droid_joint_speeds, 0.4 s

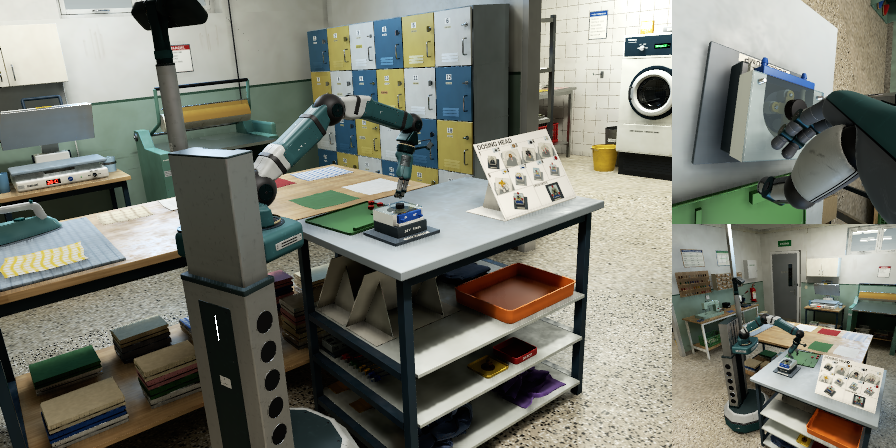R joints 17 49 62 91 127, 608 -144 140, 17 45 -88, -82 -42 -38, 32, tips 15 24 124, 23 71 126, 6 70 125. Torso joints 641. Base. Camera -1038 -1169 624, 74 60 -29, 61 -79 -8

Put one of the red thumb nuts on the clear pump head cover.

[-0.11, 0.02, 0.01, -0.40, -0.93, 0.66, 0.000, 0.000, 0.000, 0.000, 0.000, 0.000, 0.000, 0.000, 0.000, 0.000, 0.000, 0.000, 0.000]
